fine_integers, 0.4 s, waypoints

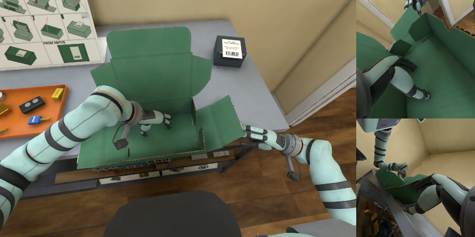R 313 -236 865, 35 77 -53, 21 48 85, 45, tips 13 10 104, 18 68 105, 4 67 105. L 391 16 834, 1 0 -100, -27 96 -1, 69, tips 12 2 104, 17 -80 105, 3 -79 104. Base. Head -8 50. Camera 157 -12 1302, 50 -9 -86, -14 -99 2
31343,-23647,86467,5372,25230,14011,4477,1262,1040,10447,1780,6814,10538,350,6741,10503,39068,1591,83365,-4315,31058,-67,6862,1237,169,10414,1733,-8009,10495,291,-7897,10407,0,0,0,-1389,8646

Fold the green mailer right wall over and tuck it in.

33001,-19897,89911,2776,26874,14063,4548,1248,995,10466,1780,6803,10553,339,6858,10520,39029,1678,82549,-4175,31146,-32,6795,1287,39,10454,1726,-7921,10590,324,-7963,10557,57,-36,0,-1385,8647
